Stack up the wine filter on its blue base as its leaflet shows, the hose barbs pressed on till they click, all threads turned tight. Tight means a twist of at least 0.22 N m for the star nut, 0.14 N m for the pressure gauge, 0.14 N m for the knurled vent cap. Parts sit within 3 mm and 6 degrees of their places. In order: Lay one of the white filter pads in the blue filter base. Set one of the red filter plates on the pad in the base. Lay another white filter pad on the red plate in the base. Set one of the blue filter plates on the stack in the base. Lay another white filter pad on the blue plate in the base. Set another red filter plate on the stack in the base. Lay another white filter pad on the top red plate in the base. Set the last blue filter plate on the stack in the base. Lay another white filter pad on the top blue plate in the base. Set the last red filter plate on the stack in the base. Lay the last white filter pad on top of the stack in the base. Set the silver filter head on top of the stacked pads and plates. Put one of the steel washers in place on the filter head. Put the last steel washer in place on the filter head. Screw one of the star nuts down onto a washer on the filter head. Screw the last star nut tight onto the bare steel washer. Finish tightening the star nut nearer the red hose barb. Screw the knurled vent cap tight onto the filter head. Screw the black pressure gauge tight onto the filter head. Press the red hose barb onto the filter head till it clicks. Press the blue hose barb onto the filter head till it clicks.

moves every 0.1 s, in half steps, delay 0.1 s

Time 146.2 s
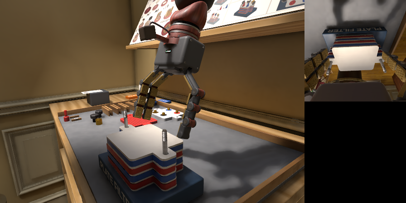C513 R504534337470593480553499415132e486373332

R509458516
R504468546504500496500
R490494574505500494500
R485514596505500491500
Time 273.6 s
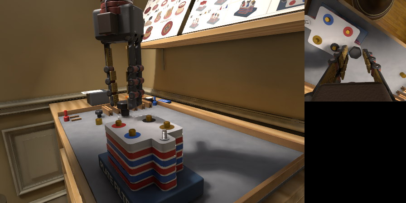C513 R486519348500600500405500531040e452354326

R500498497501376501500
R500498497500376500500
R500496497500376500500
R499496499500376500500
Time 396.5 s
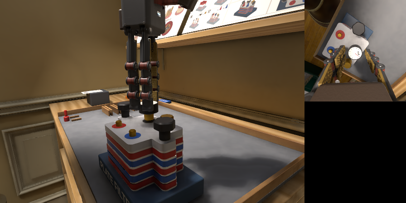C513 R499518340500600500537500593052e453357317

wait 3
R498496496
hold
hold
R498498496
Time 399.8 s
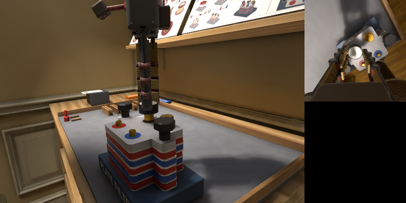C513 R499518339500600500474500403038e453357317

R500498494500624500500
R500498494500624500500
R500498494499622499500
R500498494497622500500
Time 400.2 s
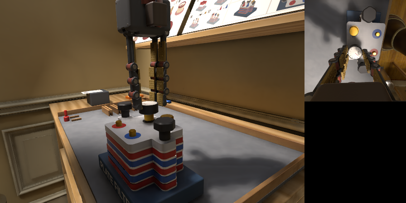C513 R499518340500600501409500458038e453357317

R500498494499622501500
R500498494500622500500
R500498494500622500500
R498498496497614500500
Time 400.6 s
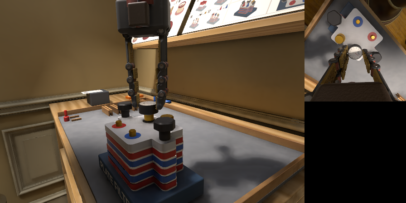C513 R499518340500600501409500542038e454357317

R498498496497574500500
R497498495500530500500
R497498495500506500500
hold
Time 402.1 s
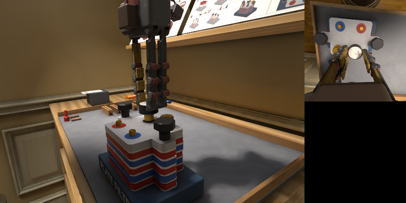C513 R499518340500600501436500577038e454357317

hold
hold
R497498497
R497498497500468500500
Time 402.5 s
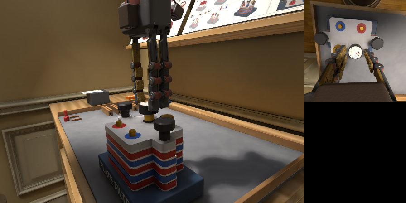C513 R500518340500600500436500577047e454357317

R496498496500420500500
R497498495500386500500
R498498496500376500500
R498496496500376500500
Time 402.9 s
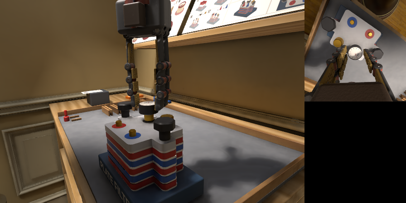C513 R499518339500600500402500519045e454357317

R500496497500376500500
R498496496501376501500
R498498496501376501500
R498498496500376500500
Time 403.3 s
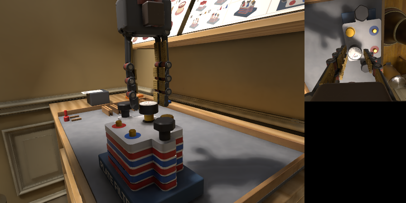C513 R499518339500600500423500437045e454357317

R500498497500376500500
R499496499500376500500
R499496499501376501500
R500498497501376501500
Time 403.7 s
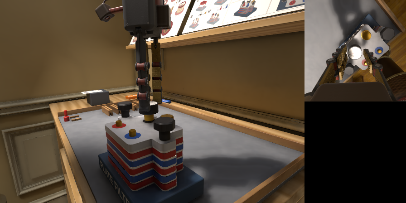C513 R499518339500600500499500400045e454357318

R500498497500376500500
R500498497500376500500
R499496499500376500500
R498496496501376501500
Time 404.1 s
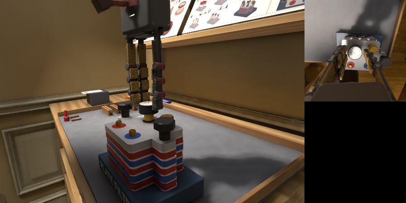C513 R499518339500600499569500428045e454357318

R500496497503374500500
R500496497501376499500
R499496499501376499500
R497498497500376500500
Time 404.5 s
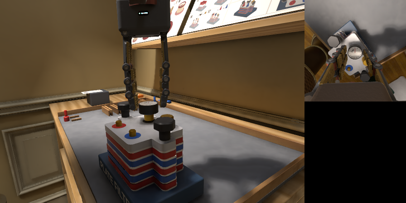C513 R499518339500600500600500507045e454357318

R499498499500376500500
R500498497500376500500
R500496497500376500500
R498496496500376500500
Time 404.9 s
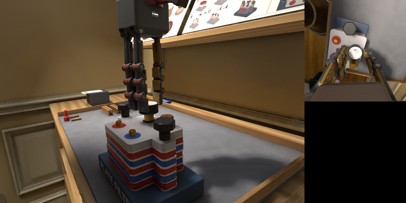C513 R499518339500600500558500582045e454357318

R499496499500376500489
R499496499501406501500
R497498497501452501500
hold
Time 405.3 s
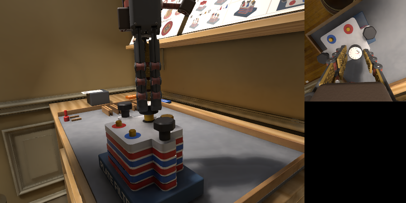C513 R499518339500600500488500599045e455357318

hold
R500496497
hold
hold
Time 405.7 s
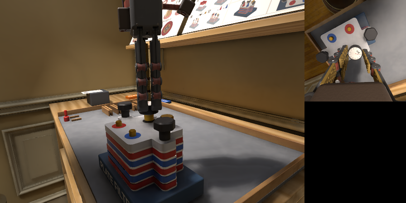C513 R499518339500600500486500599038e455357318

hold
R500496497500532500500
R500496497499578499500
R500496497499612499500
R501496496499622499500
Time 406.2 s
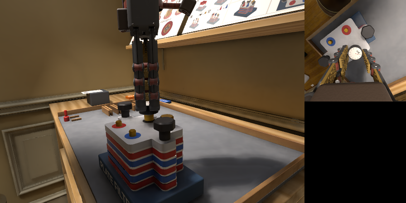C513 R499518340500600500520500598038e455357318

R501496496500624500500
R501496496500624500500
R500496494499626499500
R500496494499624499500
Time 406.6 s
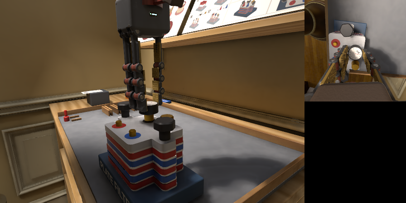C513 R499518340500600500583500556038e455357318

R500496494500624500500
R500496494500624500500
R500496494500626500500
R500496494499624501500
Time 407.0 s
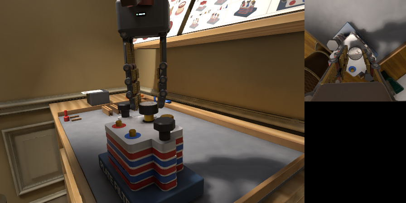C513 R499518340500600500596500472038e455356318

R497496495499624501500
R497496495499624501500
R497496495500624500500
R497496495500624500500
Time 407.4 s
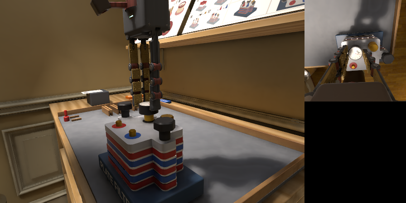C513 R499518340500600500540500408038e455357318

R497496495500624500500
R497496495499626501500
R497496495499626501500
R497496497499624501500
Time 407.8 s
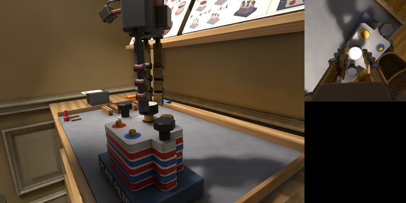C513 R499518339500600500445500417038e455356318

R497496497497624500500
R497496497499624499500
R497496497500624500500
R497496497500624500500
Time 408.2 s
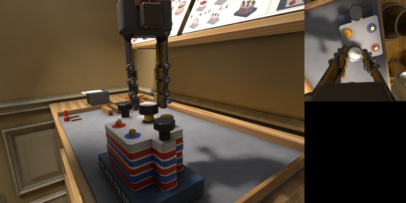C513 R499518339500600500402500479038e455356318

R497496497500624500500
R500496497500624500500
R500496497500594500500
R500496497500548500500
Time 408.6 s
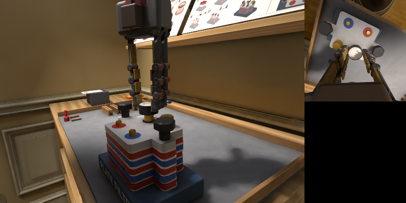C513 R499518339500600500421500561038e455356318

hold
hold
R500496497500500500510
R500496497500500500507
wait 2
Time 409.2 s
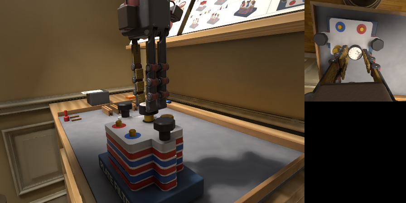C513 R499518339500600500436500577038e456356318

hold
hold
hold
R497498497500468500500
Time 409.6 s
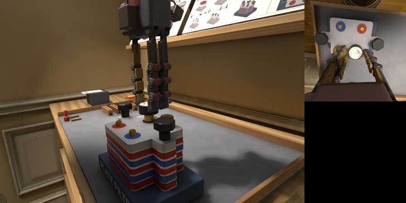C513 R499518339500600500436500577045e456356318

R497498497500422500500
R497498497500388500500
R498496496500378500500
R498496496501376501500
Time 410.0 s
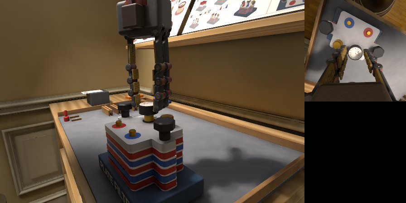C513 R499518339500600500409500540045e455356318

R500496497501376501500
R500498497501376501500
R500498497500376500500
R498496496500376500500
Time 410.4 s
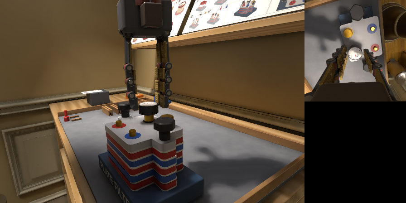C513 R499518339500600500411500455045e456356318

R497496497500374500500
R497496497501374501500
R500498497501376501500
R500498497501376501500
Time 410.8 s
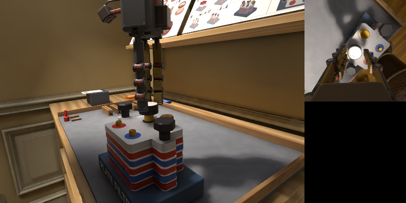C513 R499518339499600500489500401045e456356318

R500498497501376499500
R500496497501376499500
R500496497500376500500
R499496499500376500500
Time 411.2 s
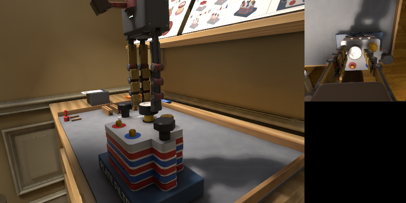C513 R499518339500600500569500428045e456356318

R499498499500376500500
R500496497500376500500
R500496497500376500500
R500496497501376501500
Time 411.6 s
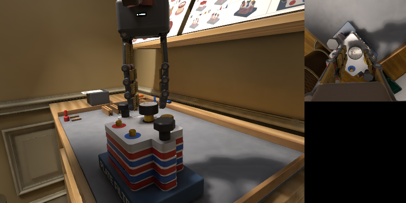C513 R499518339500600499600500507045e456356318

R499498499501376501500
R499498499501376499500
R499496499501376499500
R497496497500376500500
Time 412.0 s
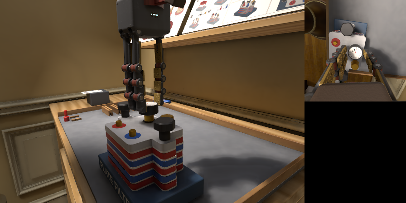C513 R499519339500600500558500582045e456356319

R500496497500376500489
R500498497500406500500
R500496497501452501500
hold
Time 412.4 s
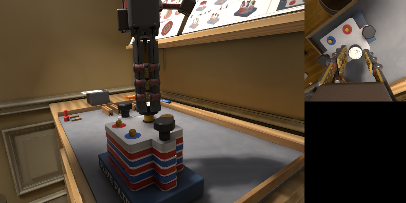C513 R499518339500600500492500600045e456356319

hold
hold
hold
R498496496500532500500
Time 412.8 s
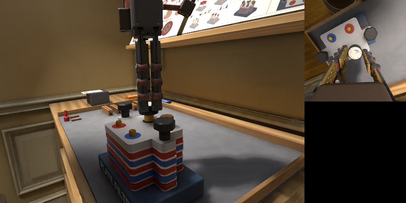C513 R499518340500600500486500599038e456356318

R498496496499578499500
R498498496499612499500
R498498496499624499500
R498498496500626500500
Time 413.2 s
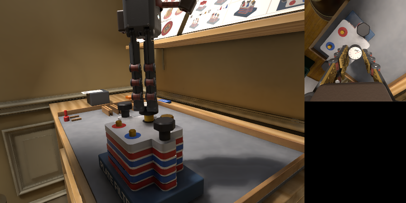C513 R499518340500600500541500591038e456356318

R498498496500626500500
R498498496500624500500
R498498496500624500500
R498498496500624500500
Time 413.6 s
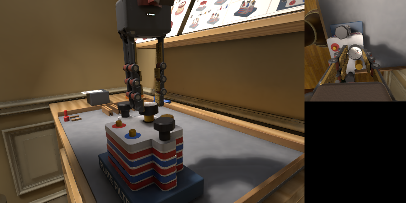C513 R499518340500600500596500527038e456356318

R498498496500626500500
R498498496500626500500
R498498496500626500500
R498498496500624500500
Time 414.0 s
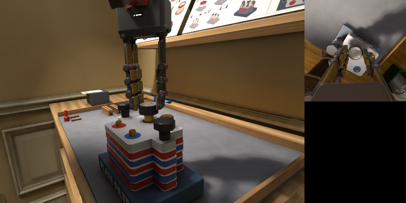C513 R499519339500600500588500452038e456356318

R498498496500624500500
R498498496500624500500
R498498496499624501500
R498498496499624501500
